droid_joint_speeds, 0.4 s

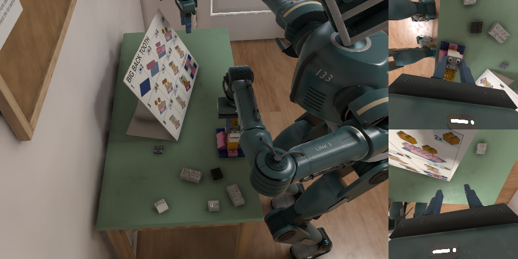R joints 90 87 -74 95 -88 106 3, 376 -514 911, 0 1 -100, 10 -99 -1, 51. L joints 94 16 -88 114 95 -92 -3, 332 -2 855, 1 0 -100, 98 -19 1, 30. Torso joints 256. Base. Camera 590 683 1694, -12 -64 -76, -97 22 -3

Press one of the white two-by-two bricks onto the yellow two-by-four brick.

[0.11, -0.37, -0.32, -1.18, -0.22, -0.24, -0.23, 0.53, 0.04, 0.00, 0.00, 0.00, 0.04, 0.01, 0.00, 0.82, -0.010, 0.000, 0.000, 0.000]
